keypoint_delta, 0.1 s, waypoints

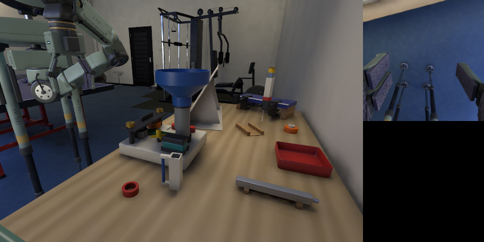R -329 86 555, -1 100 0, -61 0 -79, 84. Base. Camera 313, 0 34 94, 100 0 0

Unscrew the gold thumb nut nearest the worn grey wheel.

R552517495489500480514500518
